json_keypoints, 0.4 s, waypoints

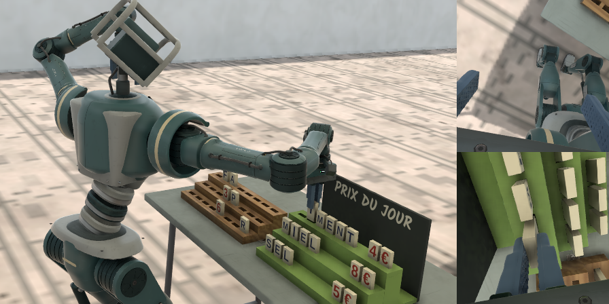R 368 -438 170, 0 0 -100, -95 30 0, 11. L 268 277 434, 1 0 -100, 0 -100 0, 110. Base. Camera -1053 -1325 846, 72 62 -31, 66 -75 4
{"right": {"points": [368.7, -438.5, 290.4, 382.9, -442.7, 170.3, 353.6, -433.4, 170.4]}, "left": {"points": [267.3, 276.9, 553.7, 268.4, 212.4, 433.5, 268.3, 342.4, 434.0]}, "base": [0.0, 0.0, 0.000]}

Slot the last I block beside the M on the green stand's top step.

{"right": {"points": [368.6, -438.6, 281.4, 377.7, -441.1, 161.3, 358.7, -435.0, 161.4]}, "base": [-0.1, 0.1, 0.000]}
